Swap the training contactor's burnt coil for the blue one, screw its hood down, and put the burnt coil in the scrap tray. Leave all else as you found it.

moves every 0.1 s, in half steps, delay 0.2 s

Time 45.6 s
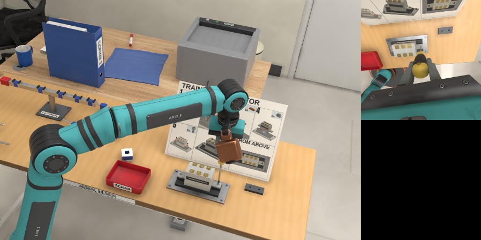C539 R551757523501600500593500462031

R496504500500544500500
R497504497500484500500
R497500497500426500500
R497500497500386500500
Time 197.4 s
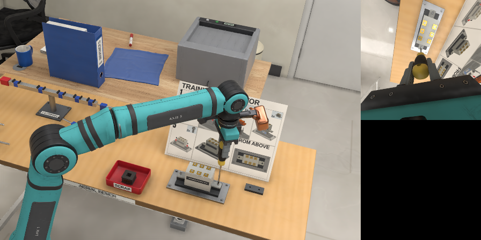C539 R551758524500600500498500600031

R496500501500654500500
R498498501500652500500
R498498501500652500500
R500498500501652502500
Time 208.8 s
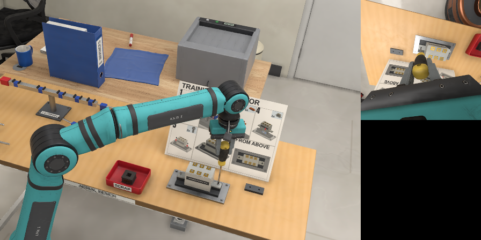C539 R551759523500600500400500509031

R494498500499654498500
R494498500499654498500
R494498500499654498500
R496500500500654500500
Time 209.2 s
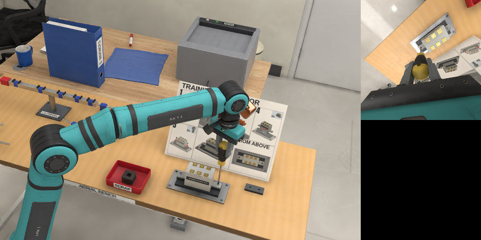C539 R551759524500600500440500580031

R496498501500652500500
R498498501500652500500
R499498503498652501500
R498498501500654500500
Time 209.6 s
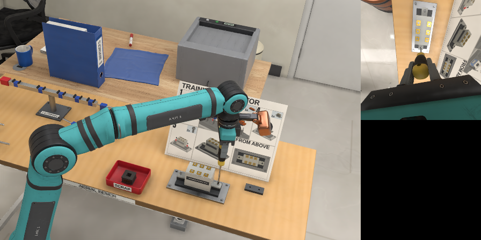C539 R551759524500600501519499598031

R498498501500654500500
R498498501500654500500
R500498500500652500500
R500498500498652501500
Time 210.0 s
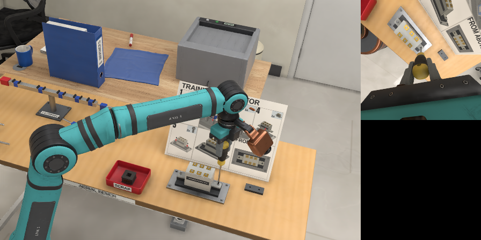C539 R551759524501600501586499552031

R500498500500652500500
R499498498500646500500
R499498498500608500500
hold
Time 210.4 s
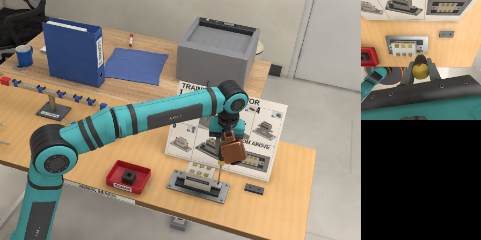C539 R551759524501600500596499473031

hold
R497498499500508500500
hold
hold
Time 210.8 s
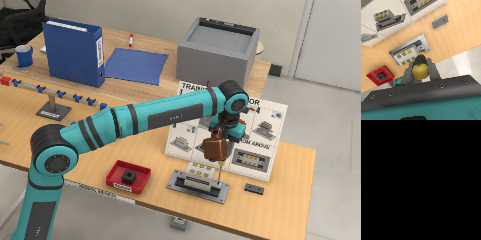C539 R551759524500600500585500448031

hold
R497494499
R497490499500492500500
R497488499500454500500
R496490500500408500500
R496494500500372500500
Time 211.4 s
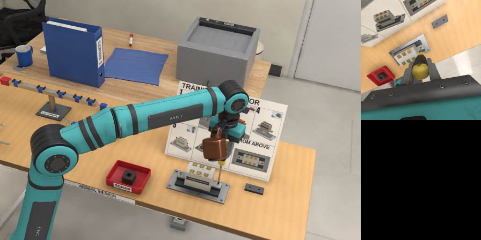C539 R551758524500600500586500449031

R495496498500356500500
R495496498499350498500
R495496498499348498500
R495496498499348498500
